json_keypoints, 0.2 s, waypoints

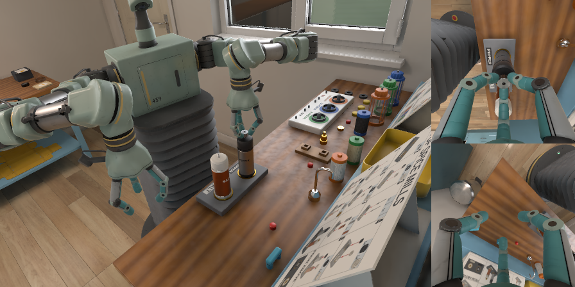R 515 -259 235, 0 0 -100, -43 90 0, 60, tips 0 -38 146, 33 19 146, -33 19 146. L 398 118 195, 2 -1 -100, 71 70 1, 19, tips 0 17 146, 14 -9 146, -17 -8 146. Base. Camera 1023 -326 680, -73 39 -56, 54 84 -11
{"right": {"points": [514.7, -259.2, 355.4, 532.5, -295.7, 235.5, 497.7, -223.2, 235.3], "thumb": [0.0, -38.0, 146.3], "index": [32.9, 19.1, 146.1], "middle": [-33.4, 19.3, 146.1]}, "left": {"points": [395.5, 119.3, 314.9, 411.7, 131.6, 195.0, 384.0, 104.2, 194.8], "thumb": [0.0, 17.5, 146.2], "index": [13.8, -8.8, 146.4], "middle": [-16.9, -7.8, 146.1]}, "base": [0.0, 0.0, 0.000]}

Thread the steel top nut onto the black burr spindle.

{"right": {"points": [515.0, -259.3, 355.2, 532.8, -295.8, 235.3, 497.9, -223.1, 235.1], "thumb": [0.0, -37.9, 146.3], "index": [33.0, 19.2, 146.0], "middle": [-33.1, 19.0, 146.1]}, "left": {"points": [398.6, 120.6, 313.7, 411.1, 119.5, 193.8, 387.8, 116.8, 193.7], "thumb": [0.0, 8.5, 142.2], "index": [4.8, -1.8, 141.4], "middle": [-3.9, -2.8, 140.1]}}
